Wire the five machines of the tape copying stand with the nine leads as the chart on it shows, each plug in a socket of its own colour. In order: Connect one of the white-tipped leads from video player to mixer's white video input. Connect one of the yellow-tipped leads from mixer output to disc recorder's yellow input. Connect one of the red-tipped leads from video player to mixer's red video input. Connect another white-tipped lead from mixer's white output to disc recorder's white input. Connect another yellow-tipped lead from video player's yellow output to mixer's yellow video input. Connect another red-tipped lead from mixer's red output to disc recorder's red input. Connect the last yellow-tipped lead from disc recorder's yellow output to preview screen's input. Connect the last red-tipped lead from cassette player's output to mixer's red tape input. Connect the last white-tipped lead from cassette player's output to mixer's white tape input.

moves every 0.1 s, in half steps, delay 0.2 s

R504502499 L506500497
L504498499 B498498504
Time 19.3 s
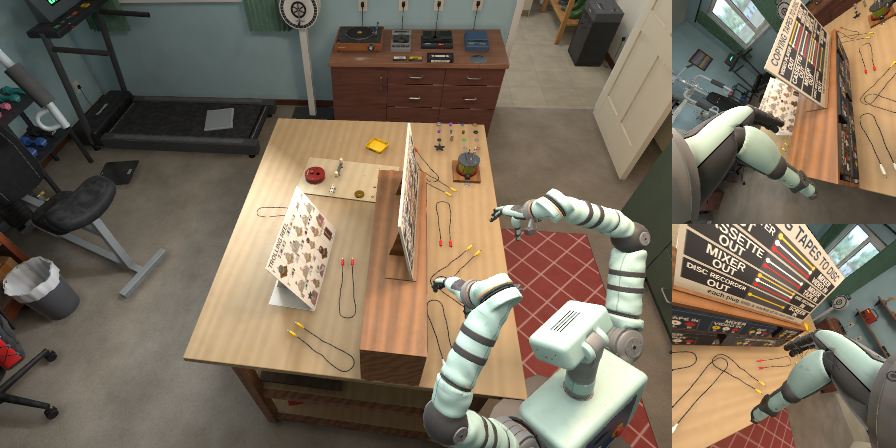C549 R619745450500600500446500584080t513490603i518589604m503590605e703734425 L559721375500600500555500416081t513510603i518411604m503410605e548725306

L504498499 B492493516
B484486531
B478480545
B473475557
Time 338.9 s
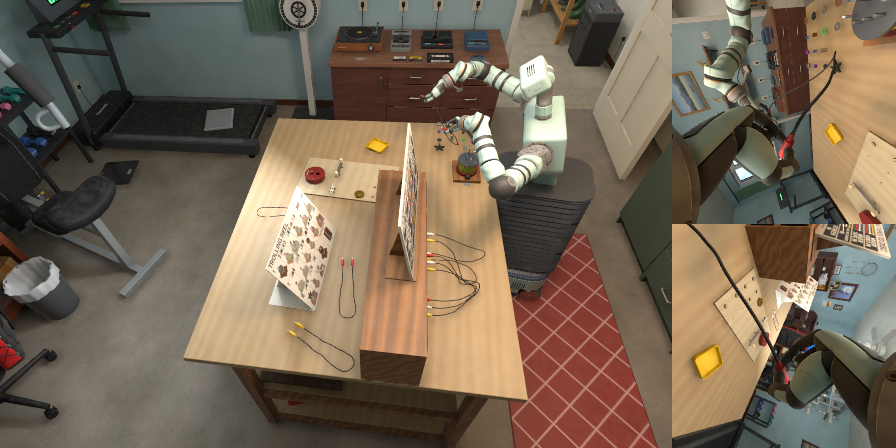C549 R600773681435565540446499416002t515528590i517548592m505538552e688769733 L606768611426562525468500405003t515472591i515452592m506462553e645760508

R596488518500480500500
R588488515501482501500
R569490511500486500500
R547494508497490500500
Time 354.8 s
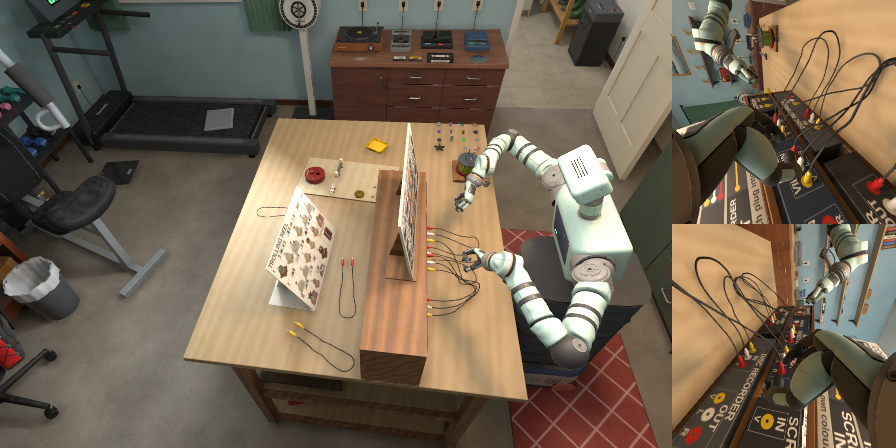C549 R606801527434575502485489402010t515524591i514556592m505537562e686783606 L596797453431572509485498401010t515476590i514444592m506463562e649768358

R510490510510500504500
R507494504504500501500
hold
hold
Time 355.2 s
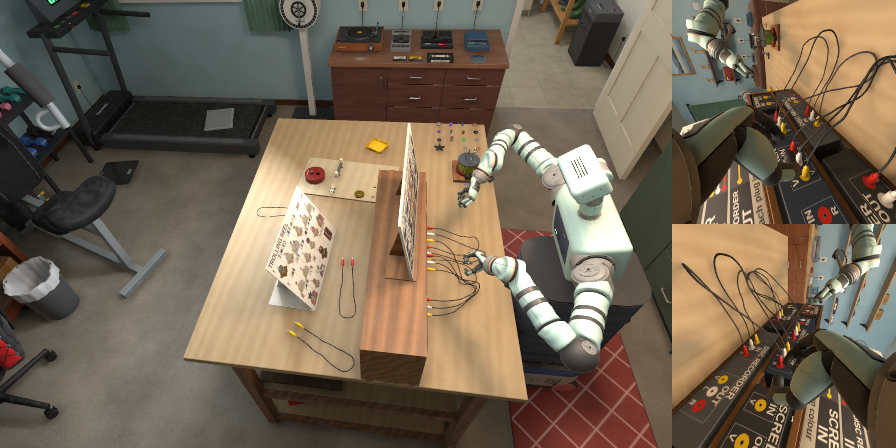C549 R609798531431571511485500401010t515524591i514556592m505537562e688777607 L596797451431571510486500401010t515476590i514444592m506463562e653767355

R506500500
hold
hold
hold
R504498501 L504500501
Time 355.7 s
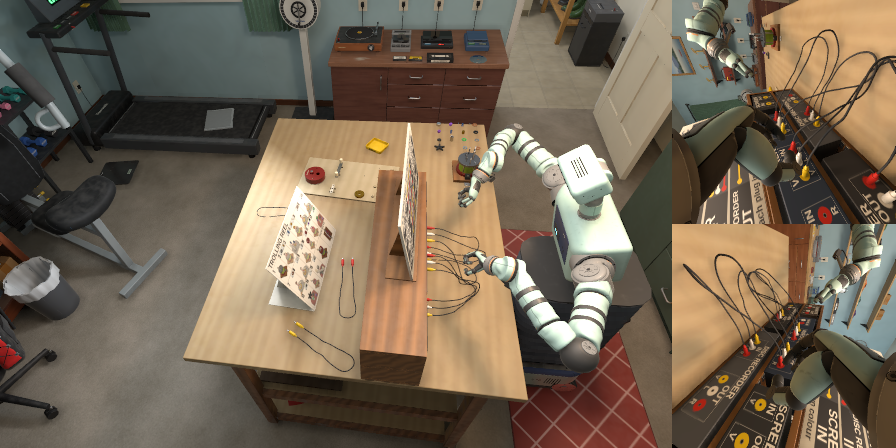C549 R609798531431571511484500401010t515524591i514556592m505537562e688777607 L596797451431571510486500401010t515476590i514444592m506463562e653767355

hold
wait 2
B499501499
B498504498
B496509495
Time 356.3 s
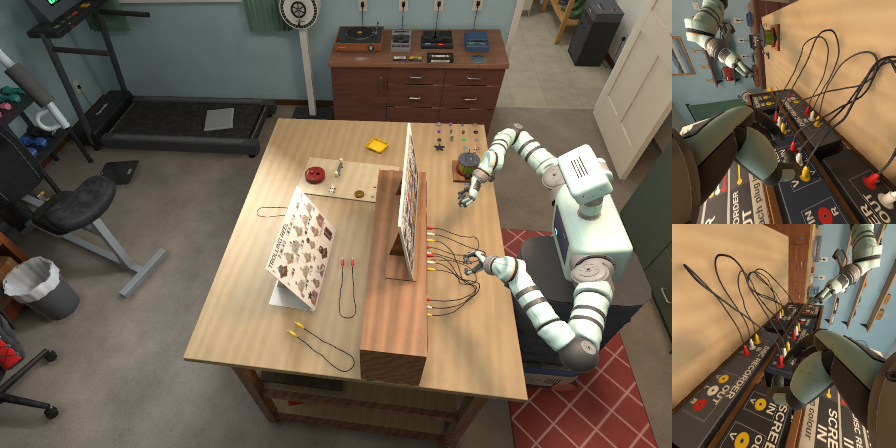C549 R609798531431571511484500401010t515524591i514556592m505537562e689777607 L597797452431571510486500401010t515476590i514444592m506463562e653767355

B494514492
R506498494501500501500 B491519489
B489524486
B487529483
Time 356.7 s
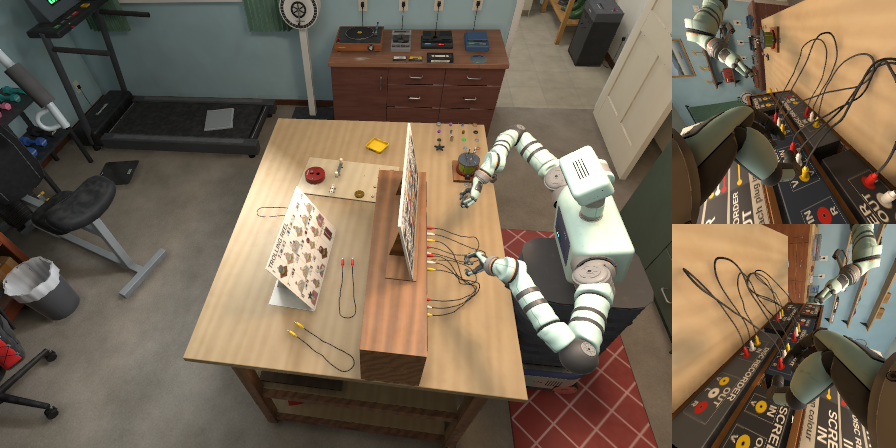C549 R611798529431571512483500401010t515524591i514556592m505537562e692777603 L597798450431571510484499401010t515476590i514444592m506463562e652767353

B485533481
B482537478
B480540475
B478544472
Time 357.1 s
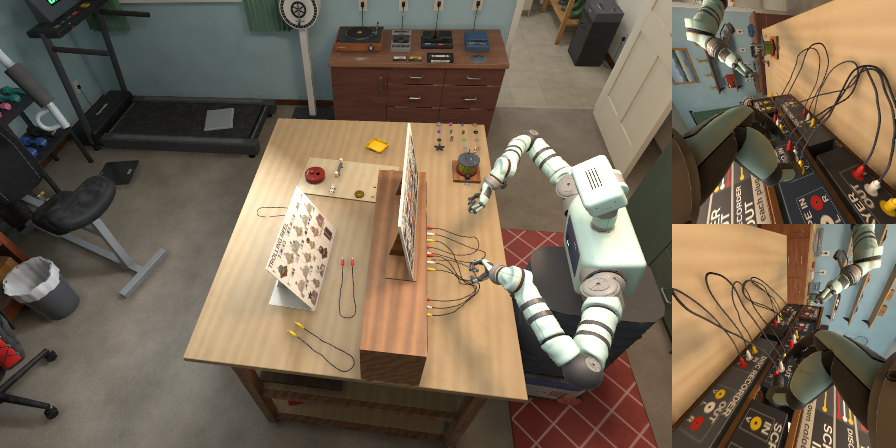C549 R617797520431571516478501402010t515524591i514556592m505537562e701777592 L600797441431571514480500402010t515476590i514444592m506463562e649767343

B477548473
B477551472
L493508493501500499500 B477554470
B476557468
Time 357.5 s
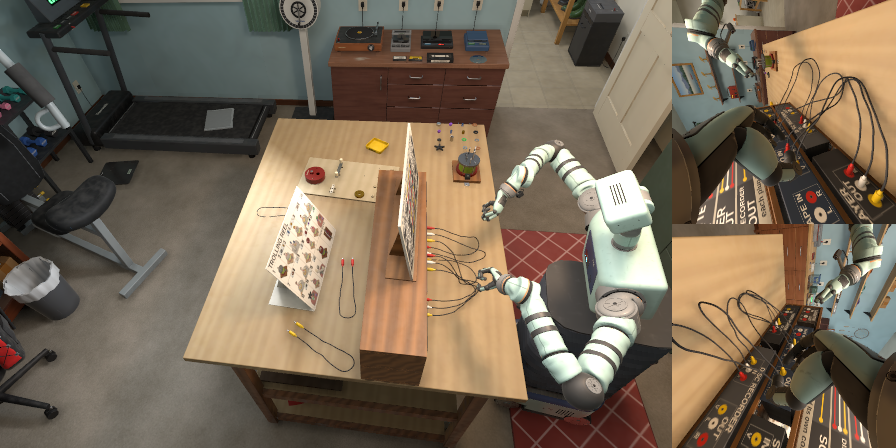C549 R629797510432571521470500405010t515524591i514556592m505537562e717778572 L605796433432571520471499404010t515476590i514444592m506463562e642769331

B475560466
B474562464
B474564463
B473565463
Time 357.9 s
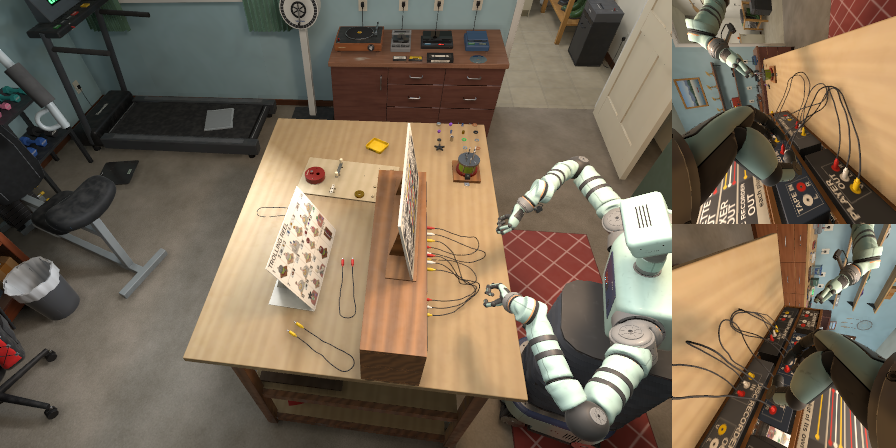C549 R638797492435571528461500408010t515524591i514556592m505537562e731779546 L607797418435571527462500407010t515476590i514444592m506463562e635769313

B473566462
B473567461
B472567461
B471567461
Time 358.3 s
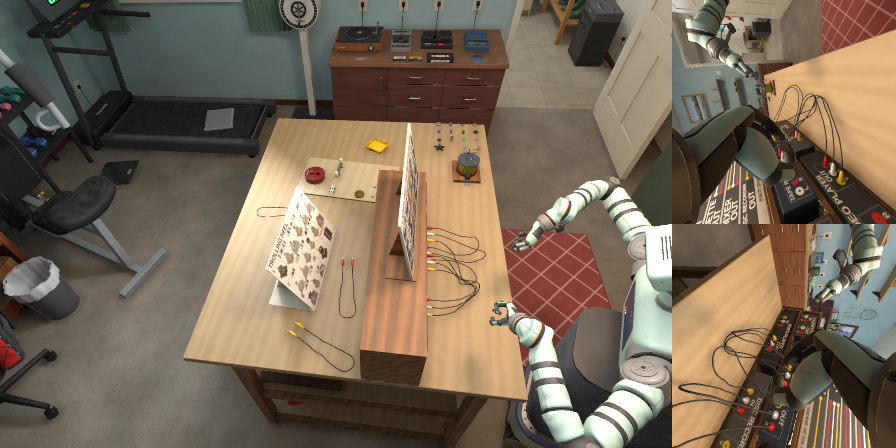C549 R648797472439571535450500413010t515524591i514556592m505537562e746780514 L608797402439571534452500412010t515476590i514444592m506463562e624770295

B472566462
B472565462
B472564463
B473563464
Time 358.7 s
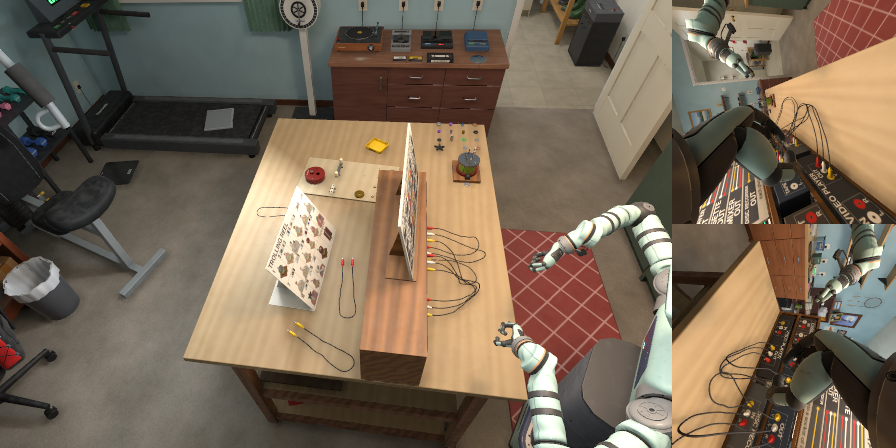C549 R656797449443571542440500420010t515524591i514556592m505537562e758780480 L608797385443571541441500419010t515476590i514444592m506463562e610770277

R506500500 B474560465
B474557466
B475555468
B477553469
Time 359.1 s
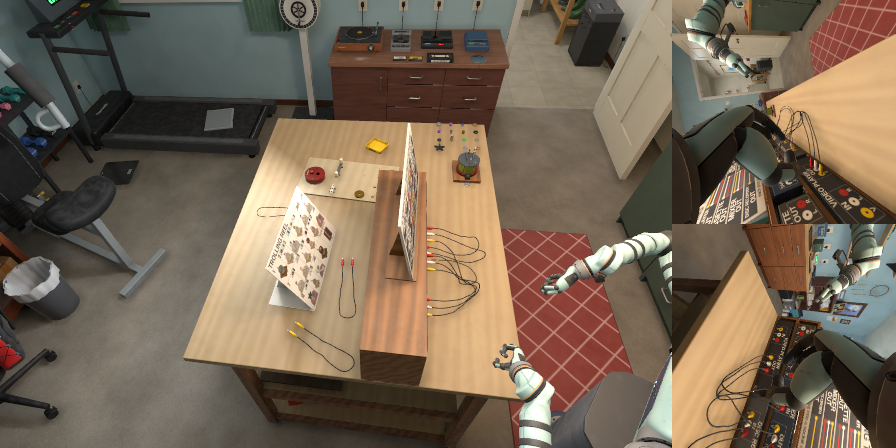C549 R658798427449571549431501427010t515524591i514556592m505537562e767779446 L603798369449571547433501426010t515476590i514444592m506463562e596769262

B479550471
B480547473
B481544475
B483539477
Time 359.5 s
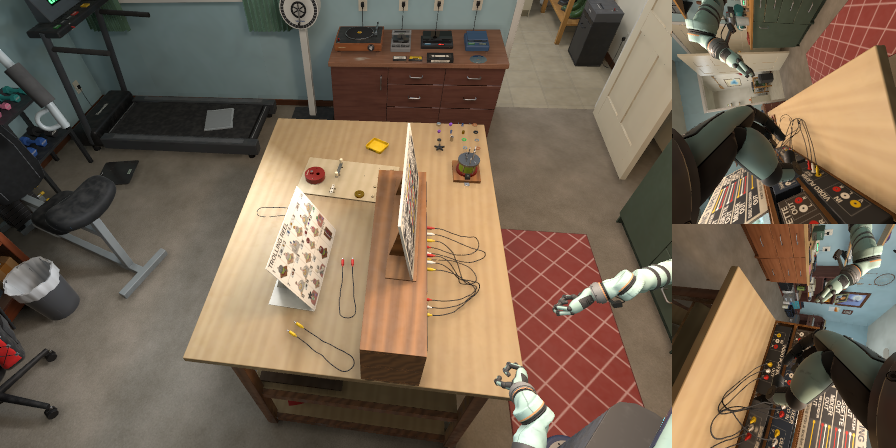C549 R662797409454571553425500434010t515524591i514556592m505537562e773778416 L602797356453571552426500433010t515476590i514444592m506463562e582769251

B485535480
B487531482
B488526484
B490521488
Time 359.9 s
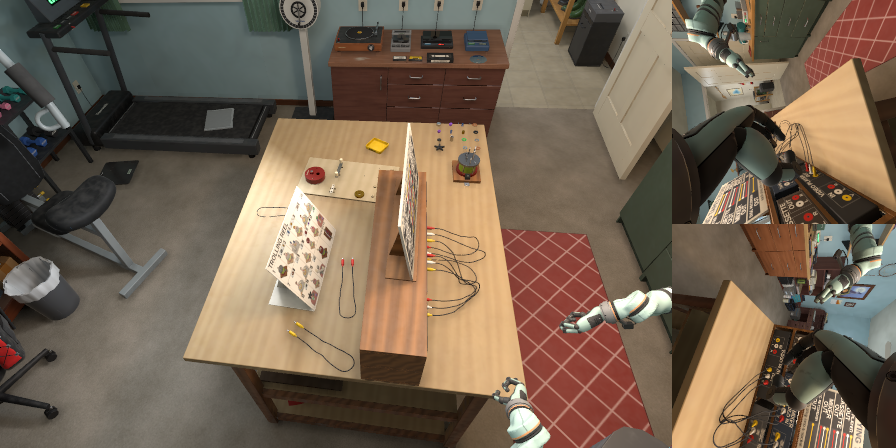C549 R662797395458571557420501440010t515524591i514556592m505537562e774778394 L598797346457571556421500438010t515476590i514444592m506463562e571769243

B492517491
B495512493
B497507495
hold
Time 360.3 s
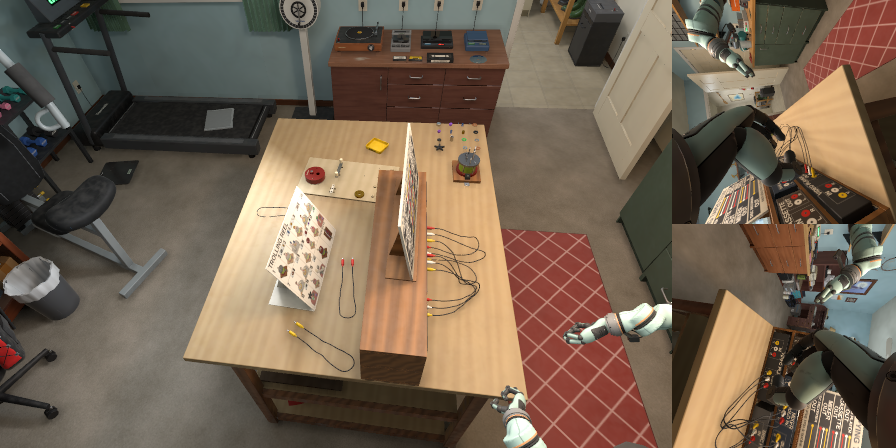C549 R662797387460571558418500443010t515524591i514556592m505537562e773778382 L596797341459571557419500442010t515476590i514444592m506463562e565769239

L510502502
hold
hold
hold
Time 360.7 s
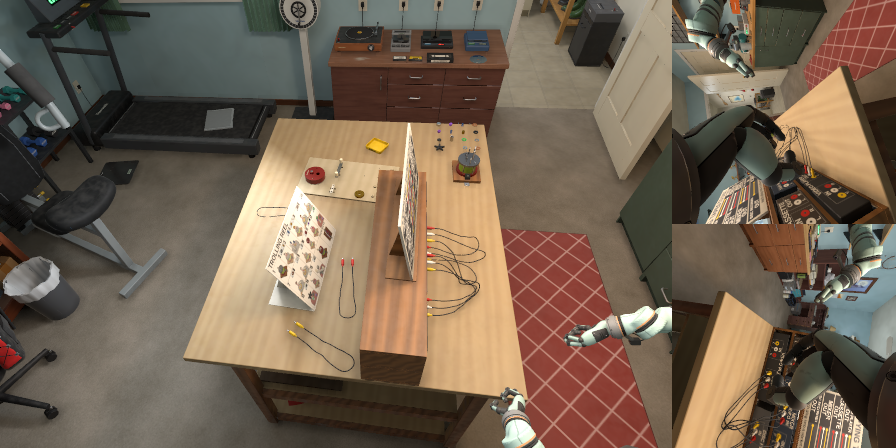C549 R662797386460571558417500444010t515524591i514556592m505537562e773778379 L596797341460571558418500442010t515476590i514444592m506463562e564769238

R504502496
R504502499500500500500 B501504498
B503509495
L501502499 B504515492
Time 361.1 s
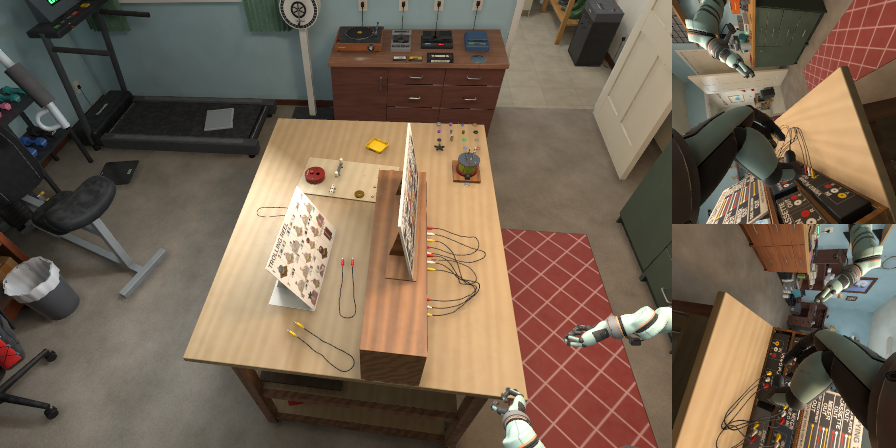C549 R662797385460571558417500444010t515524591i514556592m505537562e773778380 L596797340460571558418500442010t515476590i514444592m506463562e564769238

B506522490
B508528487
B509533484
B511538481
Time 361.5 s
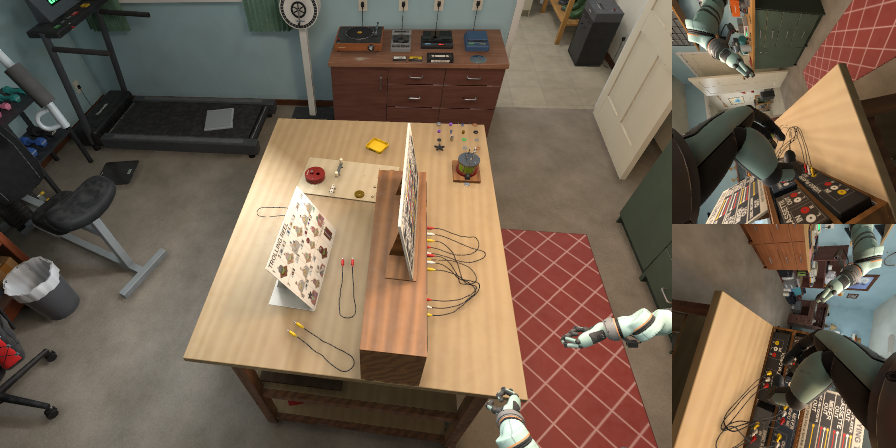C549 R659797384462571559416501445010t515524591i514556592m505537562e768778376 L592797341461571558417500444010t515476590i514444592m506463562e557768238

B513543479
B514548476
B515552474
B517556473
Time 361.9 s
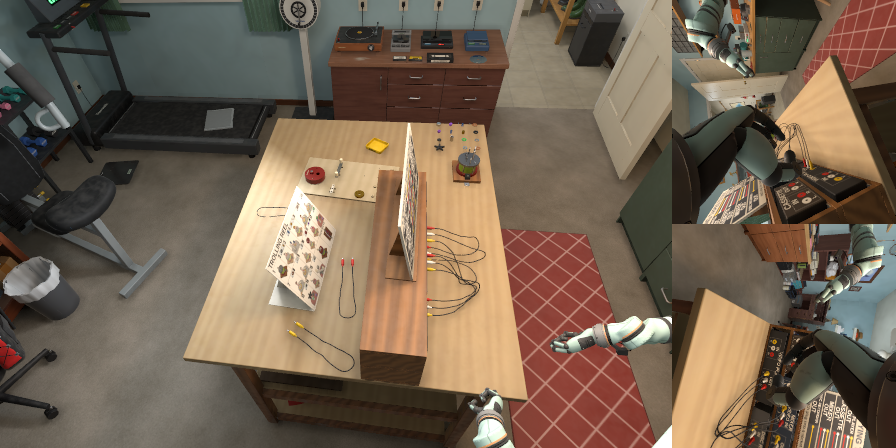C549 R649797381465571561413501450010t515524591i514556592m505537562e758778367 L580797341464571561414500449010t515476590i514444592m506463562e540768241

B517559471
B518562469
R517514523 B520564468
B521565467
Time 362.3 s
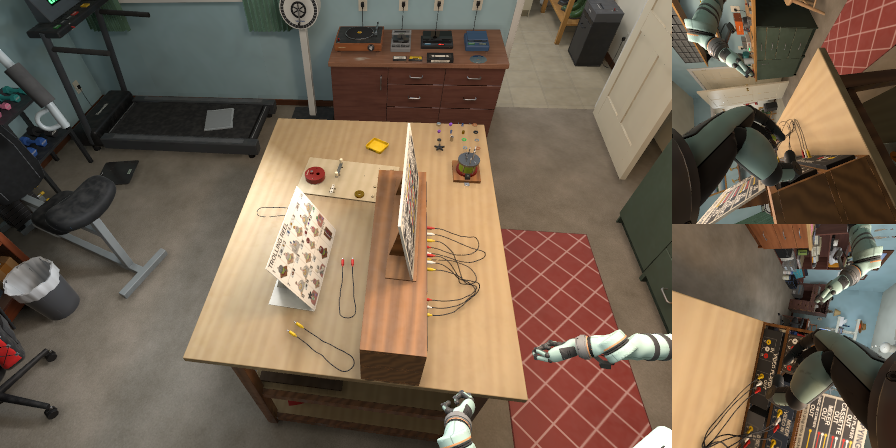C549 R634796375471570565409501458010t515524591i514556592m505537562e743778353 L561797341470571564410501457010t515476590i514444592m506463562e514769251

L500496483 B520567467
R499486473 B520569466
B520569466
R506502503 B520568467
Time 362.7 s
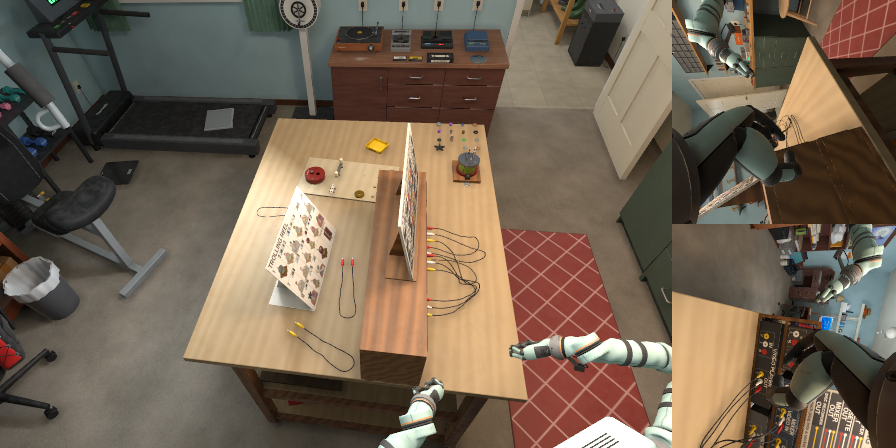C549 R619799377477571566405500467010t515524591i514556592m505537562e723777340 L543798351476572566406500466010t515476590i514444592m506463562e484768259

B520566467
B520565467
R486502508 L486506508 B519564468
R484498501 B518561470
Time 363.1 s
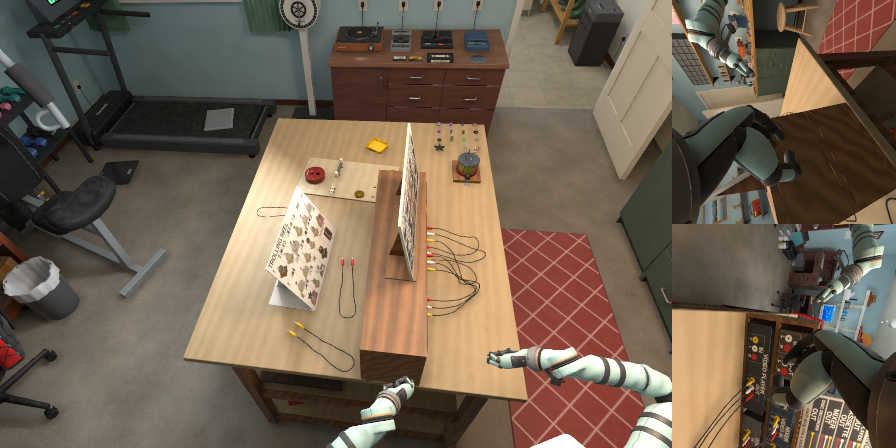C549 R602797373484570569403500478010t515524591i514556592m505537562e700778330 L524797355483571569403500476010t515476590i514444592m506463562e455769272

B518558472
B517555473
B515551475
B513546477
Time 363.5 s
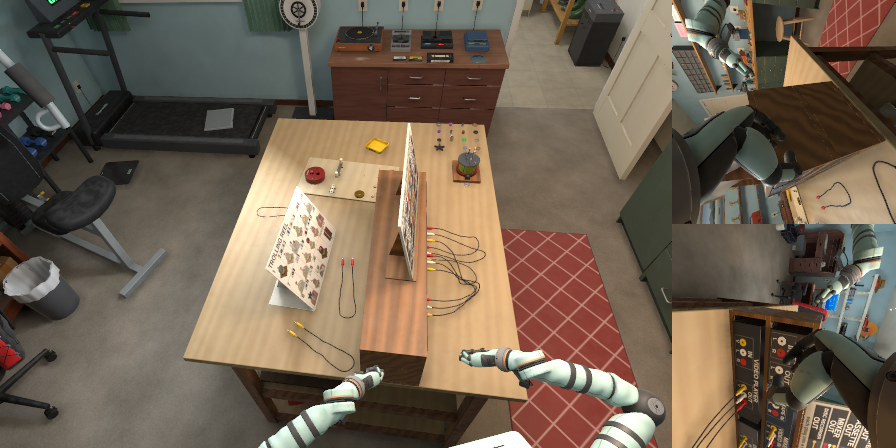C549 R583798375491571570401501487010t515524591i514556592m505537562e677779323 L503798364490571569401501485010t515476590i514444592m506463562e429769286

B512541479
B511536482
B509531485
B507525488
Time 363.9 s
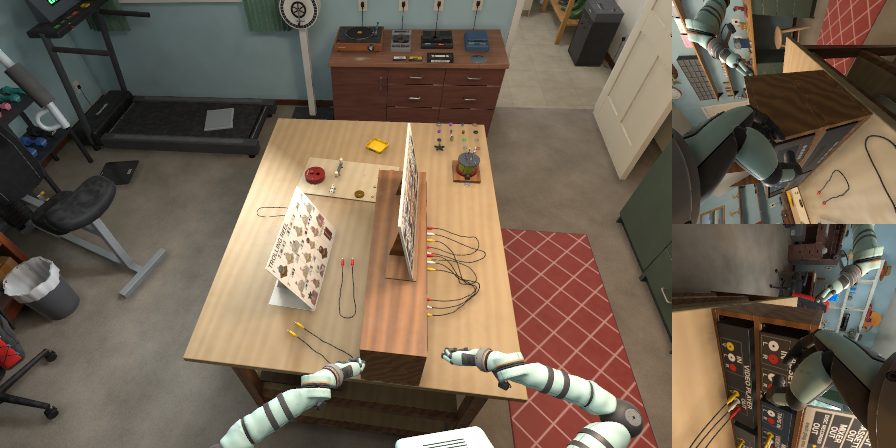C549 R571798376496571570400501494010t515524591i514556592m505537562e661779318 L491798372495571570400500493010t515476590i514444592m506463562e411769300

B505520490
B503514493
B502507496
hold
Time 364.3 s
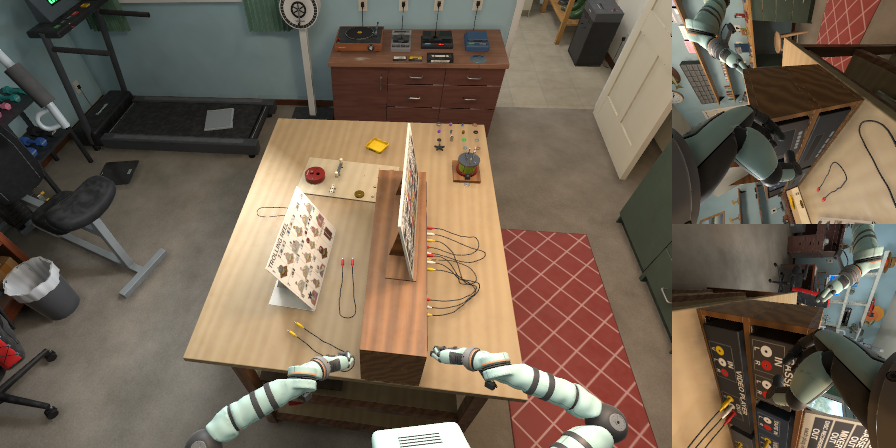C549 R565798378499571570400501498010t515524591i514556592m505537562e652779316 L484798376498571570400500497010t515476590i514444592m506463562e401769308

hold
hold
hold
hold
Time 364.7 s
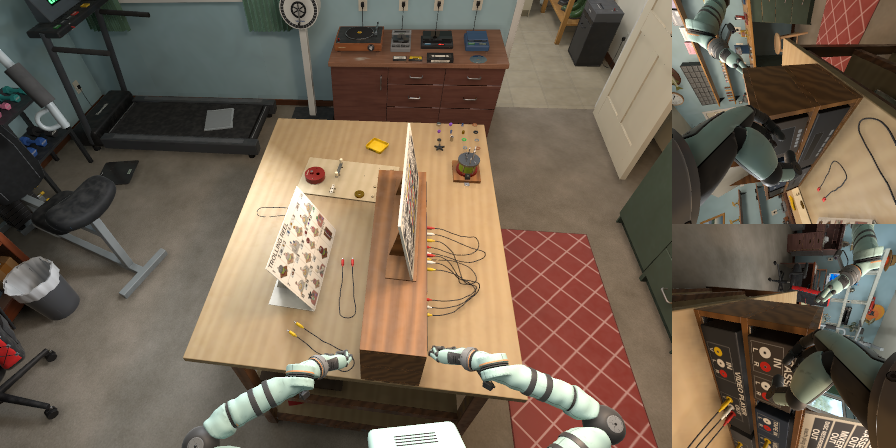C549 R564798378499571570400500499010t515524591i514556592m505537562e651779315 L484798377498571570400500497010t515476590i514444592m506463562e400769309

hold
hold
hold
R511496500 L496502504500496500500
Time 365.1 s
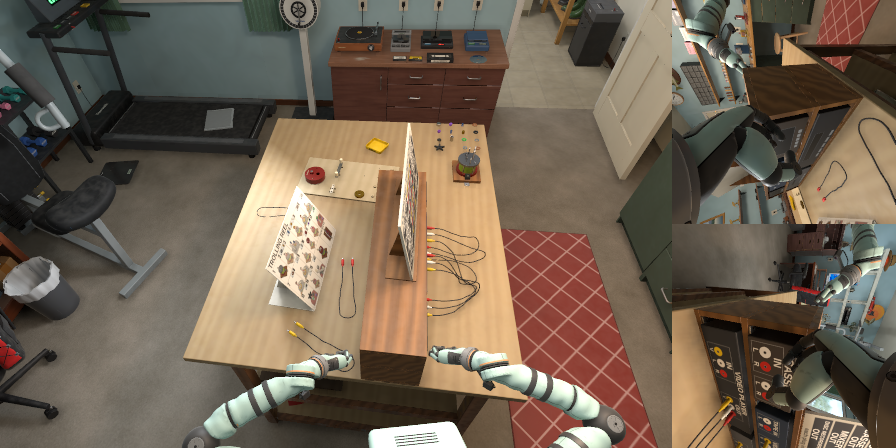C549 R564798378499571571400500499010t515524591i514556592m505537562e651779316 L484798377498571570400500497010t515476590i514444592m506463562e400769309

R523494503 L484508513500492500500
R532494507 L471514525497484500500
R538496510 L463522536494476500500
R534496509 L453530546494472500500
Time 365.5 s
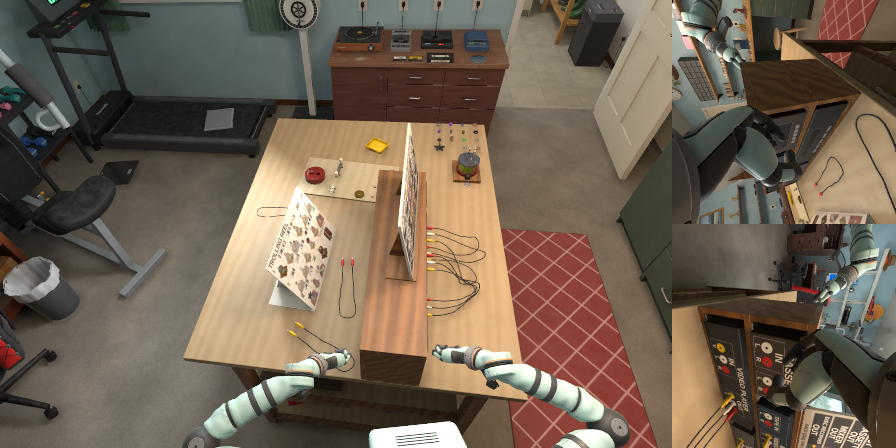C549 R568798379499571571400500499010t515524591i514556592m505537562e652778314 L481799379495572570400500493010t515476590i514444592m506463562e400769309

R525496506 L446534553496468499500
R513496502500500500500 L443536556496466499500
L443536556496466499500
L443536556496466499500
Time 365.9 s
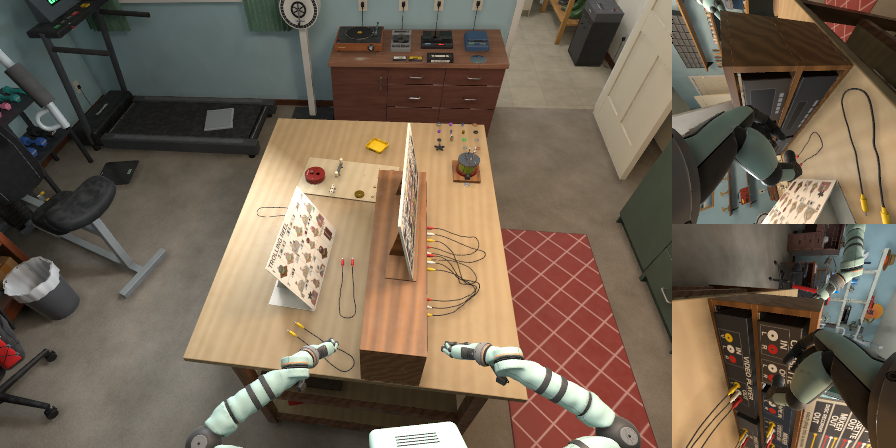C549 R574797381499571570400500499010t515524591i514556592m505537562e654776308 L470807390481575563404500471010t515476590i514444592m506463562e400773310

L443536556496464499500
L444534555496464499500
L444534555496466499500
L443534556497466497500
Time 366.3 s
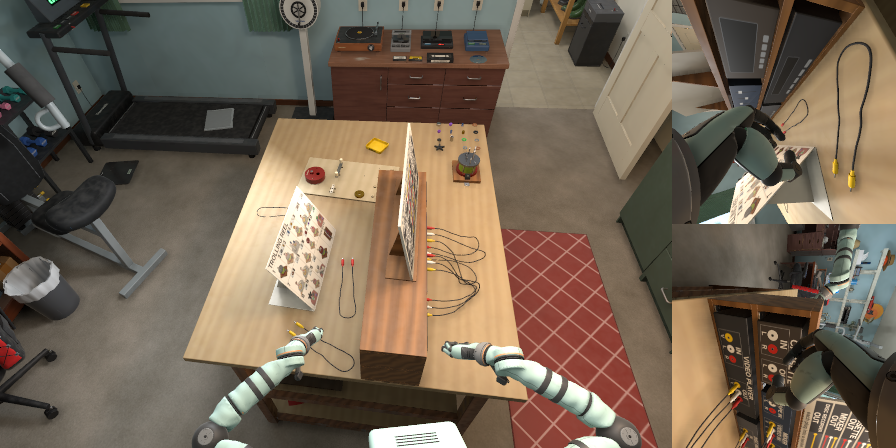C549 R574797381499571570400500499010t515524591i514556592m505537562e654776308 L457816403467578553415500447010t515476590i514444592m506463562e402778314

L444536555497466497500
L449538550497468497500
L456540543497472497500
L467546532500480497500
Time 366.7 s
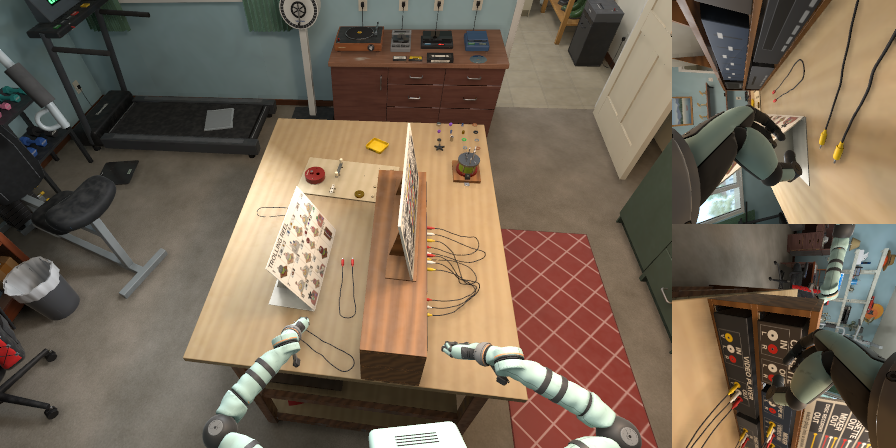C549 R574797381499571570400500499010t515524591i514556592m505537562e654776308 L444825416457581540431499427010t515476590i514444592m506463562e406784320

L480550520501488499500
L490548507501494501500
L497542500
L500530497
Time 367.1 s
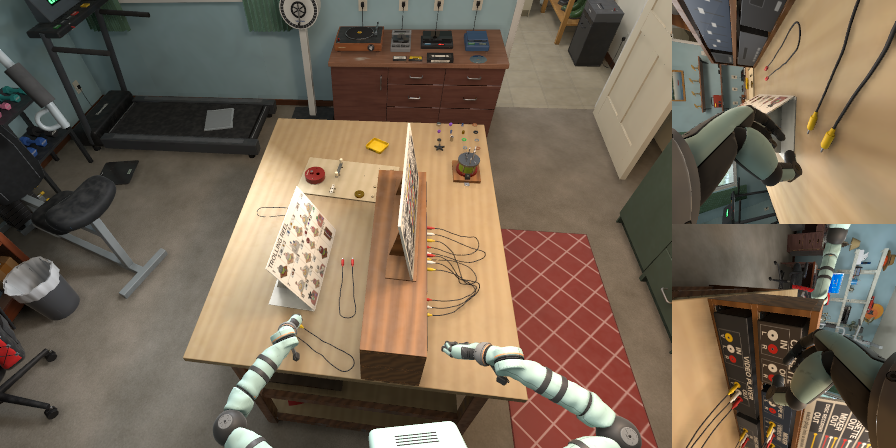C549 R574797381499571570400500499010t515524591i514556592m505537562e654776308 L438836422453582533442500419010t515476590i514444592m506463562e410790324

L501516499
R501496499 L501508499
hold
hold
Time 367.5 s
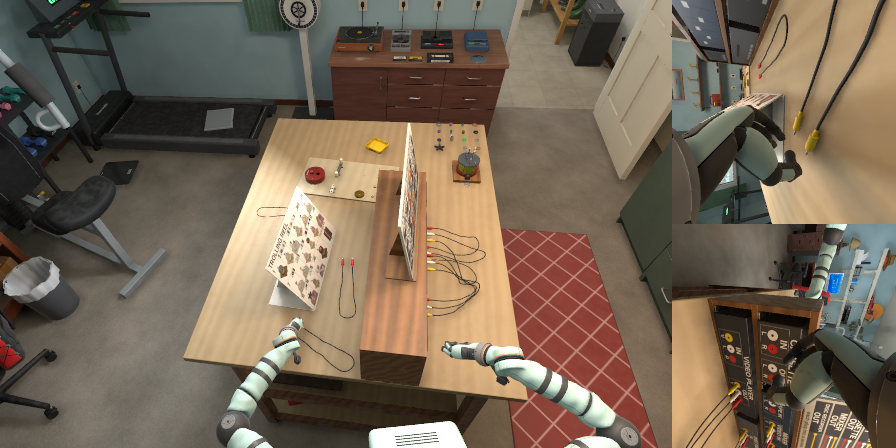C549 R574797381499571570400500499010t515524591i514556592m505537562e654776308 L437842422453582533442500419010t515476590i514444592m506463562e411794324

L500496497
R500498497
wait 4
L500494497
R499496499 L500492500
L500494500
hold
